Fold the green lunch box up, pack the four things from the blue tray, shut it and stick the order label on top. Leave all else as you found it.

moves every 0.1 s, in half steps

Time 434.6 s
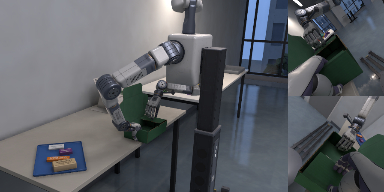C515 R522655705497600498450497413039t515521624i521574625m504575625r488574622l473577609e613611735 L495674658518594531450535421011t516468624i521442625m504442624r488442621l472431609e459574577

L498516501486496504500i500504499r500499501l501501500
L500512504479498508500
Rt504497501 L503508508473498514500
L504508510470498516500t500493498i500503499r500501500l500501500
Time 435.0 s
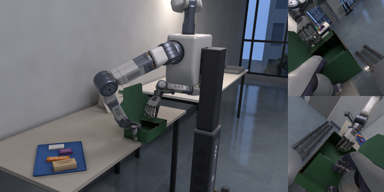C515 R522654705497600498450497413040t515519625i521574625m504575625r488574622l473577609e613611735 L494674658510598517449520417007t516464624i521444625m504442625r488441622l473432609e455570582

Rt504497500 L505510511468498517500
Rt504498500 L504512510472500515500
L501512506478500514500r500501500
Li500501500m500498501
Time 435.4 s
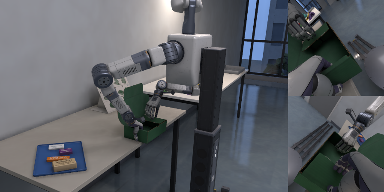C515 R522655705497600498450497413039t515520624i521574625m504575625r488574622l473577609e613611735 L495675658500600500448499415008t516467624i521446624m504443624r488442621l473432609e449564597

L497512499495500503500
Lr500501500
Rt504497501 Lt501489497
hold
R506522501
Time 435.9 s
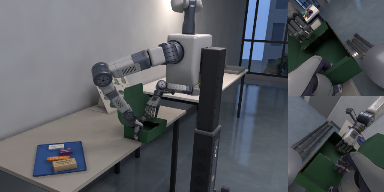C515 R522655705497600498450497413040t515520624i521574625m504575625r488574622l473577609e613611735 L495675658499600498448498415008t516467624i521446624m504443624r488443622l473432609e449564598

R506518501494502499500
R506512501
R506508501494504499500
R506506501
